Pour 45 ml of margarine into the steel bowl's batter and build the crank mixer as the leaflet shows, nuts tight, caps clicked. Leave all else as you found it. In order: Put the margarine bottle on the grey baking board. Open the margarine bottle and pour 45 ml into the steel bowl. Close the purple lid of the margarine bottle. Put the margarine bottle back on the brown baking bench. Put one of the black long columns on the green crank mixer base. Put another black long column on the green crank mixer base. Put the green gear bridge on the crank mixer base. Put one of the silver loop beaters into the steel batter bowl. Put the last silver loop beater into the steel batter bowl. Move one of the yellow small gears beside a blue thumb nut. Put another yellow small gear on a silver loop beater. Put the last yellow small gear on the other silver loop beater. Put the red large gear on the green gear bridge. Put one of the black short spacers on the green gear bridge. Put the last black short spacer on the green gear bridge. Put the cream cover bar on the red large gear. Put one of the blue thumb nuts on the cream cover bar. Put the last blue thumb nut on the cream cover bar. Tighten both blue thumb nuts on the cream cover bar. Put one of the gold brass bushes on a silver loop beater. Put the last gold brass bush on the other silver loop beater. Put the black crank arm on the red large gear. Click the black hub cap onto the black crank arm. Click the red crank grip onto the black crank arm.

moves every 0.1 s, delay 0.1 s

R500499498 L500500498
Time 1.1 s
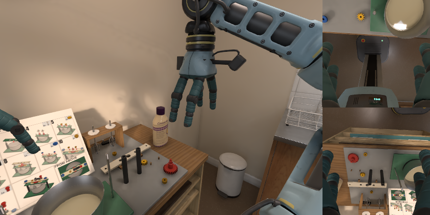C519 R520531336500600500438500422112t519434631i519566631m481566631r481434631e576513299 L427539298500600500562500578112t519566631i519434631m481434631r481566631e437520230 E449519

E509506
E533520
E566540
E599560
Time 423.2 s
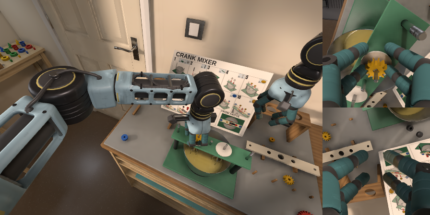C550 R584595325500600500424500565020t519482630i519518630m481518631r481482631e624549261 L529618319502600499494501600020t519518631i519482631m481480632r481520631e452555307 E500550

hold
hold
hold
hold
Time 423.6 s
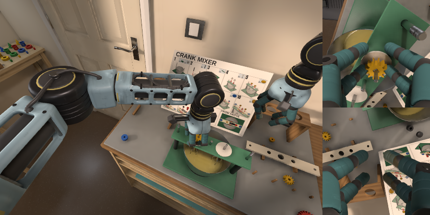C550 R584595325500600500424500565020t519482630i519518630m481518631r481482631e624549261 L529618319502600499494501600020t519518631i519482631m481480632r481520631e452555307 E500550

hold
hold
hold
hold
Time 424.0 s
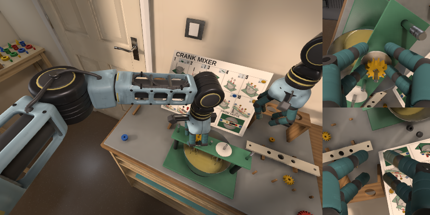C550 R584595325500600500424500565020t519482630i519518630m481518631r481482631e624549261 L529618319502600499494501600020t519518631i519482631m481480632r481520631e452555307 E500550

hold
hold
hold
hold
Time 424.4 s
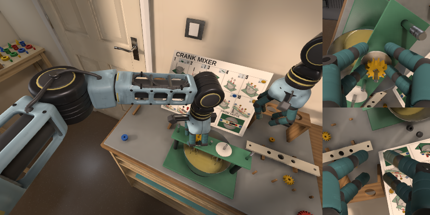C550 R584595325500600500424500565020t519482630i519518630m481518631r481482631e624549261 L529618319502600499494501600020t519518631i519482631m481480632r481520631e452555307 E500550

hold
hold
hold
hold
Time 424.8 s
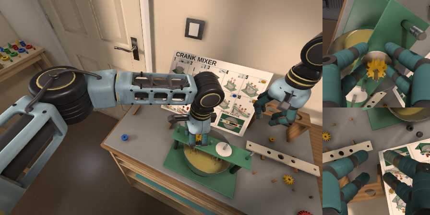C550 R584595325500600500424500565020t519482630i519518630m481518631r481482631e624549261 L529618319502600499494501600020t519518631i519482631m481480632r481520631e452555307 E500550

hold
hold
hold
hold
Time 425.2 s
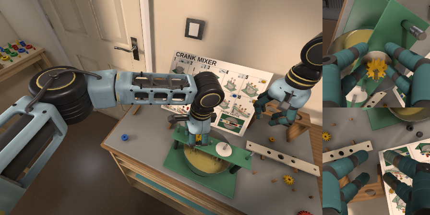C550 R584595325500600500424500565020t519482630i519518630m481518631r481482631e624549261 L529618319502600499494501600020t519518631i519482631m481480632r481520631e452555307 E500550

hold
hold
hold
hold
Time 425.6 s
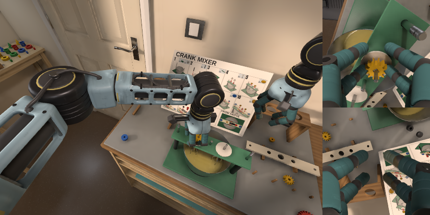C550 R584595325500600500424500565020t519482630i519518630m481518631r481482631e624549261 L529618319502600499494501600020t519518631i519482631m481480632r481520631e452555307 E500550

hold
hold
hold
hold
